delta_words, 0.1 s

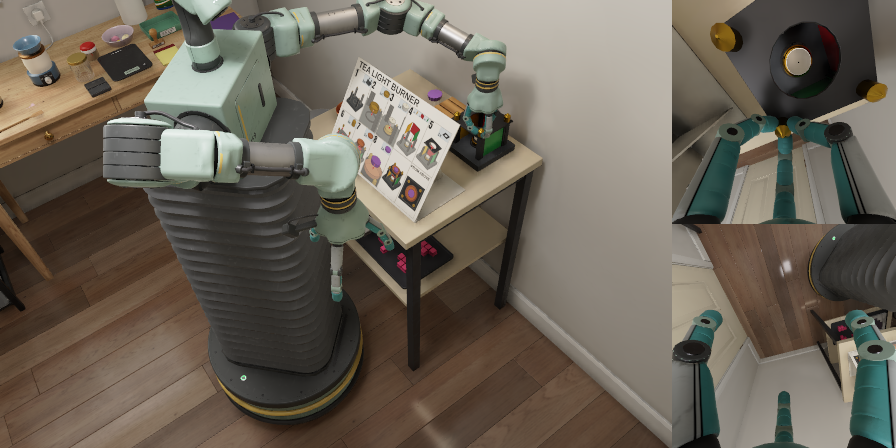R -66 843 658, 0 100 0, 22 0 98, 142, tips 0 -82 147, 71 41 147, -71 41 147. L 301 1106 1284, 0 100 0, 80 0 61, 12, tips 0 13 145, 12 -9 146, -13 -6 146. Base. Camera 1235, -8 75 66, 99 10 0

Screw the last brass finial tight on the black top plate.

R left 1 tipaway 0 L left 1 up 2 away 1 cw 36 open 12t500475484i467521471m535516472
